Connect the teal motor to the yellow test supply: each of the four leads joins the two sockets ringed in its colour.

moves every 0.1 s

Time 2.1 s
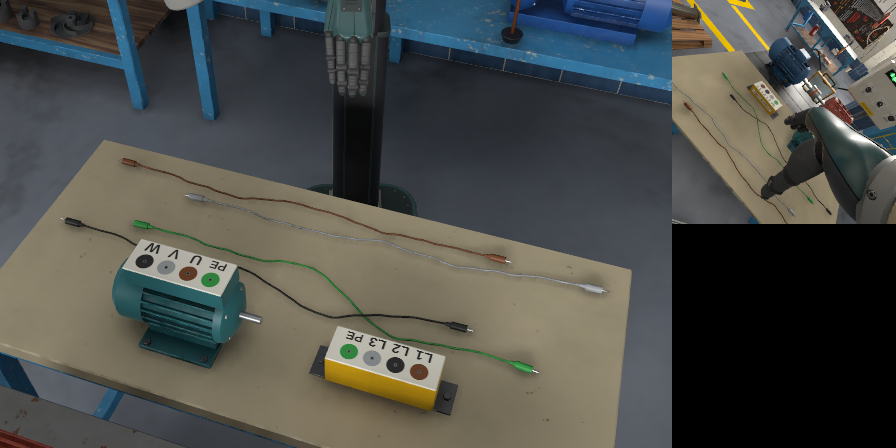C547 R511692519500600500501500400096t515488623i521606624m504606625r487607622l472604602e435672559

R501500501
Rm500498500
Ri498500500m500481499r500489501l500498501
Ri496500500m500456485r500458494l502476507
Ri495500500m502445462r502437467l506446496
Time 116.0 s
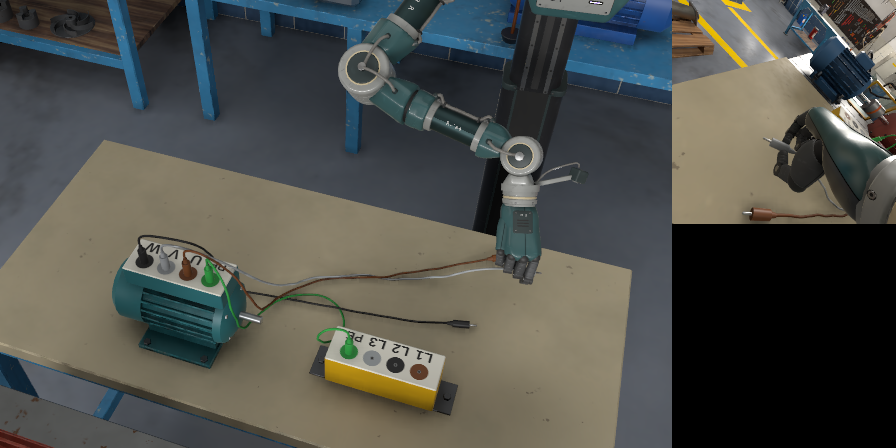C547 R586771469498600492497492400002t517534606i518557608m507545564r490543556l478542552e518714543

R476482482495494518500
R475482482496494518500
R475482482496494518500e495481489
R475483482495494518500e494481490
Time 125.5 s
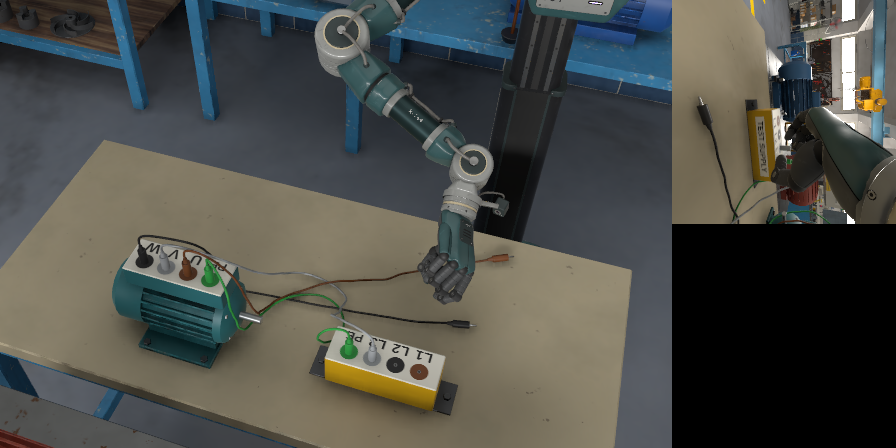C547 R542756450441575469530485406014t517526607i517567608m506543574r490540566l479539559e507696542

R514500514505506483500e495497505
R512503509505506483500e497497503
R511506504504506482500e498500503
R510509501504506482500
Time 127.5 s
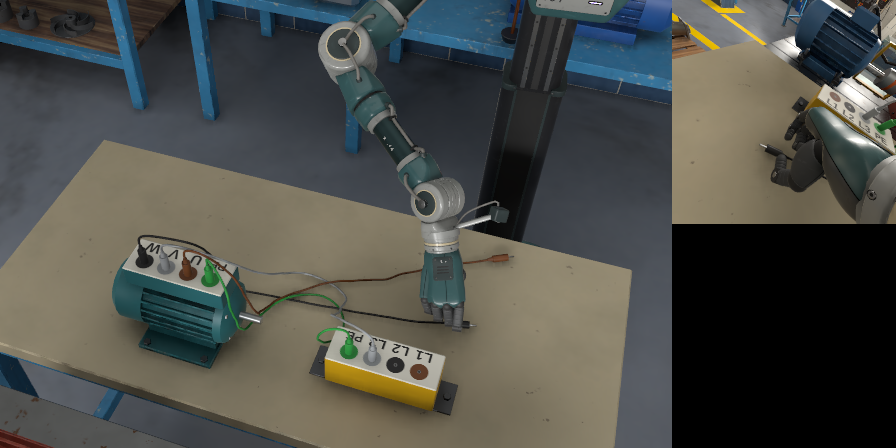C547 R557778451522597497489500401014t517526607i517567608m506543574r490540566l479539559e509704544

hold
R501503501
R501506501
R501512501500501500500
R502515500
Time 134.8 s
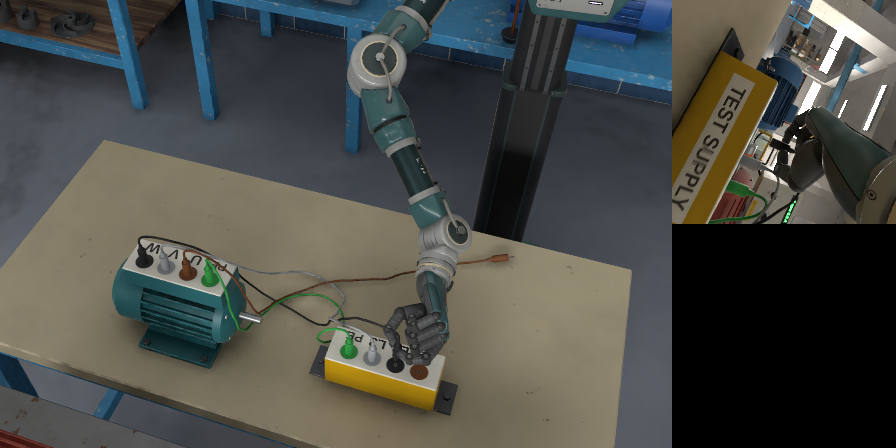C547 R525755418419520444556496417002t518534606i519557608m506545563r490543556l478542551e521699528

R502505502
R501502501499500500500
hold
hold
R501501502
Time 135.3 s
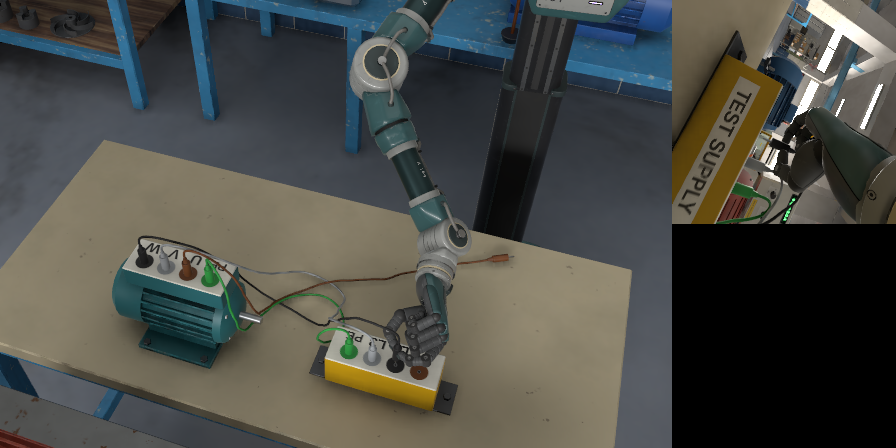C547 R525757418419519444556495417002t518534606i519557608m506545563r490543556l478542551e522700528

R501503502500500499500
R501505501e504501497
R501506501
R501505501
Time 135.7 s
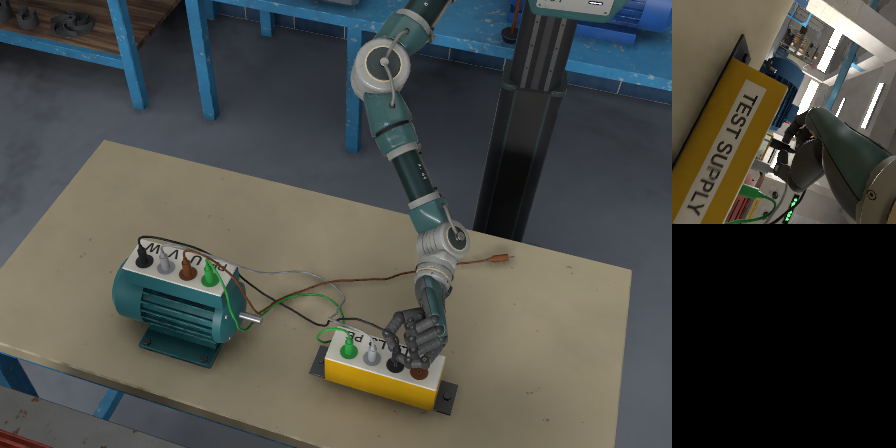C547 R525759418419520444556494417002t518534606i519557608m506545563r490543556l478542551e523701527

R502504501
hold
R501501501
Rt502507497i501491495
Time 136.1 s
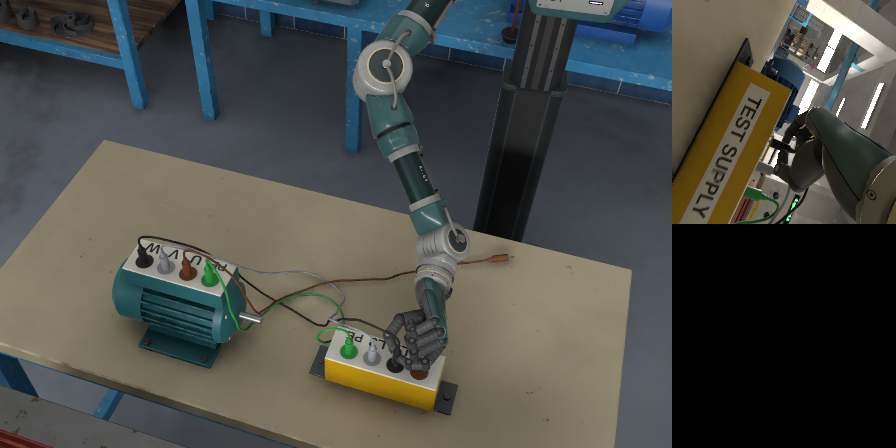C547 R525760418419520444556494417002t517534606i519557608m506545563r490543556l478542551e524702527

Rt502509496i501490494
Rt502510495i502489493
Rt502512495i502488493
Rt502515492i503485490
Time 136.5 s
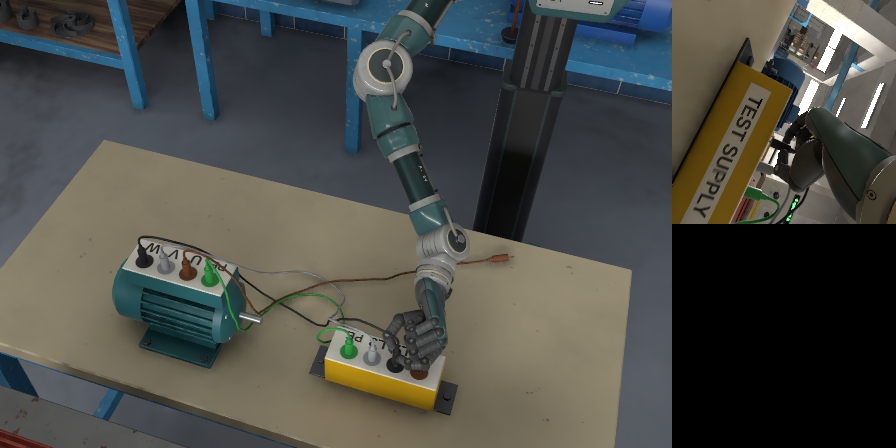C547 R525760418419520444556494417002t517534606i519557608m506545563r490543556l478542551e524702527

R501502501t504523486i505479484
R501504502t504523485i505478483
R501505502t504523486
R501506502
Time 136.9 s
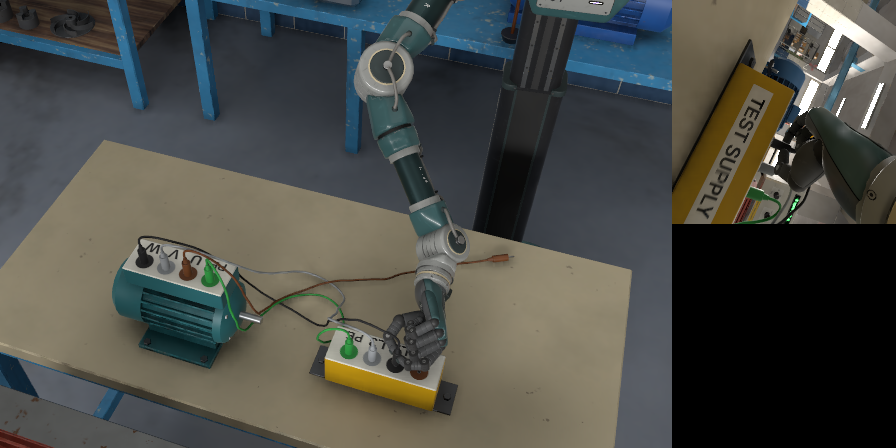C547 R525761418420520444556494417001t517535605i519557607m506545563r490543556l478542551e524702527

R501506502
R501507502
R501508502
R501509503
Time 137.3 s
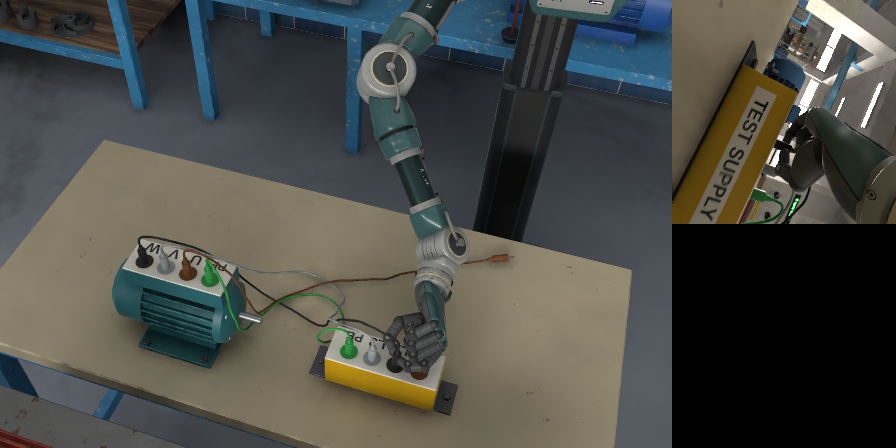C547 R525762418419520444556494417000t516536605i519557607m506545563r490543556l478542551e525703527

R501511503
R500512503
R500511503
R501511504
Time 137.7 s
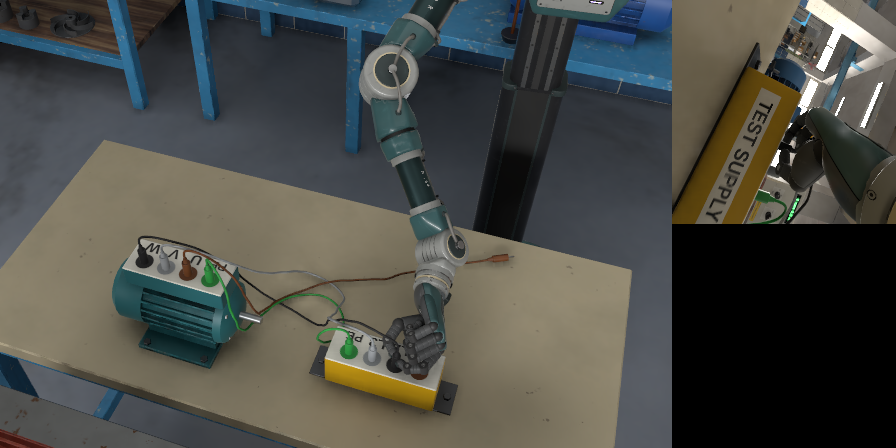C547 R524763418419520444556493417000t516536605i518557607m506545563r490543556l478542551e526704527

R501512504
hold
R501509503
R501506502
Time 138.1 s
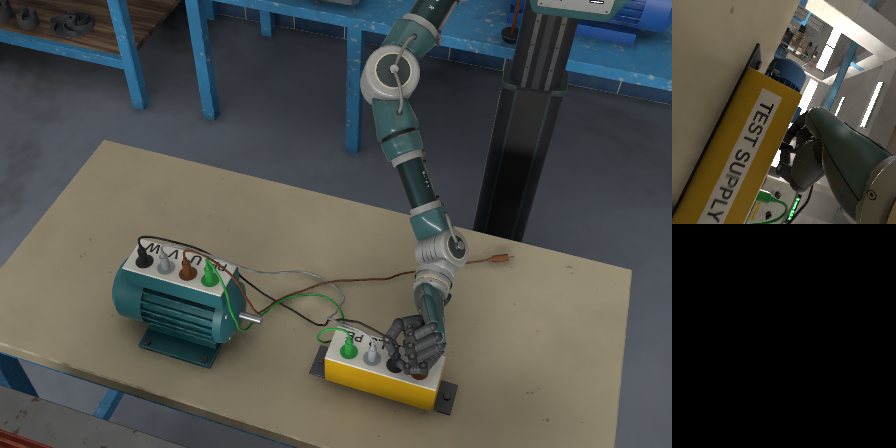C547 R524763418419520444556493417000t515536605i518557607m506545563r490543556l478542551e527704527

R501505502
hold
hold
R501501502
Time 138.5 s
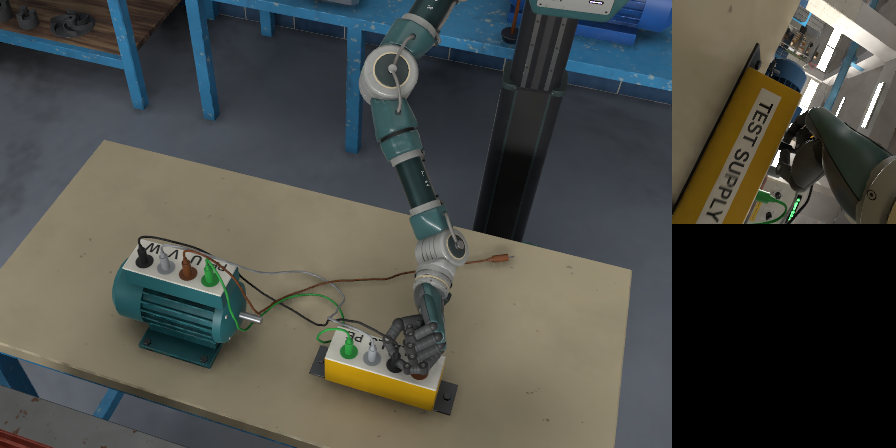C547 R524763418419520444556494417000t515536605i519557607m506545563r490543556l478542551e526704527

R500498502t504518490i504482489
R500498502t501506497i501493497
R500498502t499500500i500499500
R500498501t499499500i500501500
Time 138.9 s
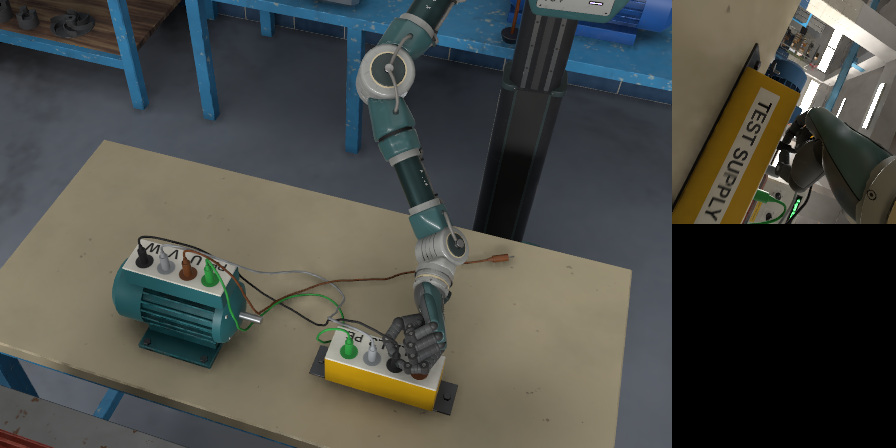C547 R525763418420521444556494417002t516535606i518559608m506545563r490543556l478542551e525704527

Rt499498500i500501499
Rt500497500i500501499
Rt500494501i499506499m500500502r500499501l500499501
Rt501493500i499507500m500499505r500500503
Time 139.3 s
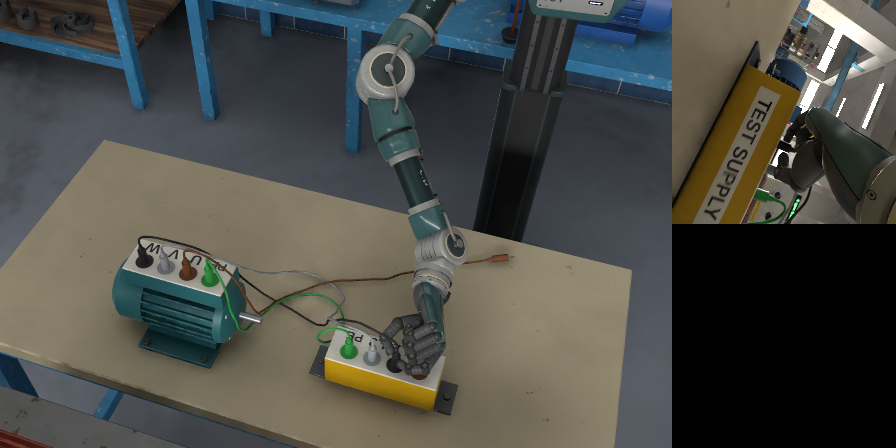C547 R524763418419520444556494417009t515530606i518563607m506545564r490543557l478541551e525703527

Rt501497500m500500506r500498506l501498505
Rt502500500m500500506r500499503l501499504
Ri500500501m500500505r500497504l501498503
Ri500499500m500499504r500498503l501499503
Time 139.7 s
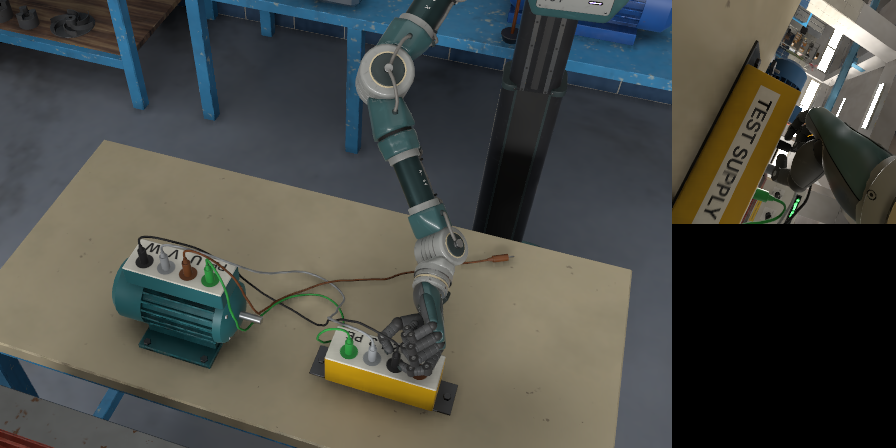C547 R524763418419520444556494417012t517528606i517567608m506544572r490540562l479539556e525703527

Rm500499503r500499503
Rr500500502
Rr500500502l500500501
R502499502r500500502l500500501
R504498503r500501501
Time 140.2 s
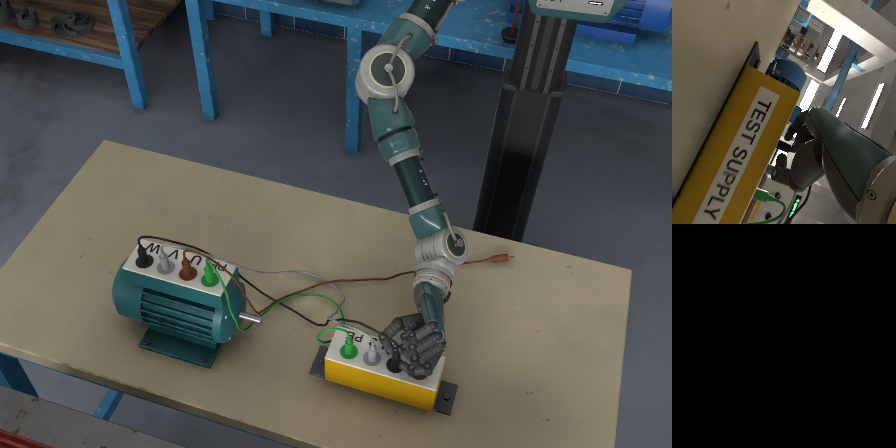C547 R524763418420520444556494417011t517528606i517566608m506543574r490540566l479538559e525703527

R506497505l500501501
R511495508
R516493512500501499500t500498500i500501500e496496501
R520492516501501497500e493494502
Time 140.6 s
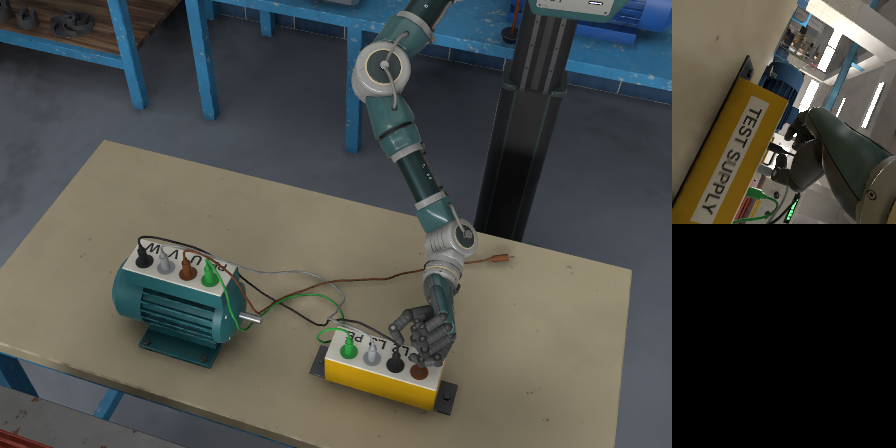C547 R530761422419521445555494417012t517527606i517567608m506543574r490540566l479539559e523702528

R523492520502501495500i500501500
R523493523504502491500
R521493525506503487500
R521494526507503485500
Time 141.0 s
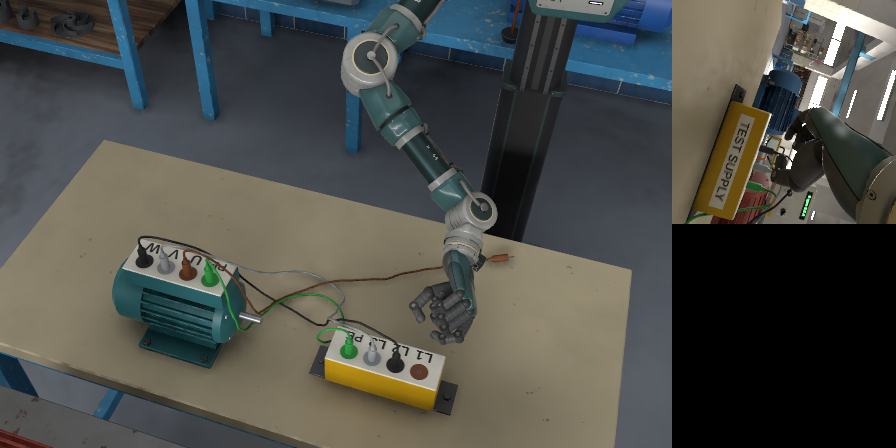C547 R539758432422537449552491415014t517527606i517567608m506543574r490540566l479539559e518700532

R520495527507503483500e487493508
R520496527507504482500e488492508
R519495527508504482500
R520496527508504483500
